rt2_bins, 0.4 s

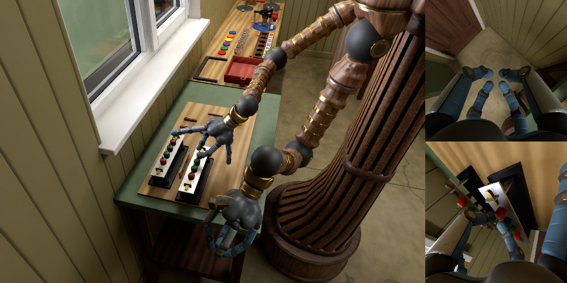R 561 405 125, 55 30 -78, -47 88 0, 15, tips 0 -17 179, 145 0 158, 0 17 179, -145 0 158. L 314 816 211, 22 53 -82, 96 4 29, 25, tips 0 22 179, 22 0 179, 0 -22 179, -22 0 179. Camera 186 1207 981, 28 -69 -67, -92 -39 2

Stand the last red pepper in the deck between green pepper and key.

0 110 114 168 131 130 130 232 128 126 128 128 128 128 128 130 128 128 128 128 128 128 128 128 128 128 222 128 128 128 128 128 128 128 128 128 128 128 128
